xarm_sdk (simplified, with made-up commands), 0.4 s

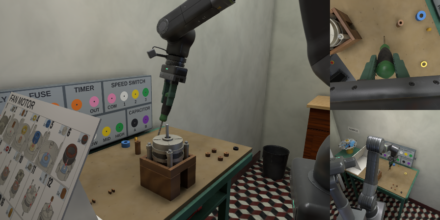R 567 -97 220, 16 16 -97, 75 -66 2, 33. Base. Camera 243 608 381, 41 -88 -24, -91 -42 -1
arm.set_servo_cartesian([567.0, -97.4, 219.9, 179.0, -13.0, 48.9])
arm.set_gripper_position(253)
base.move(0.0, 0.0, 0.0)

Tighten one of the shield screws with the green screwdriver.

arm.set_servo_cartesian([559.8, -83.4, 236.5, 177.0, -11.4, 87.7])
arm.set_gripper_position(182)
base.move(-0.1, -0.1, 0.0)
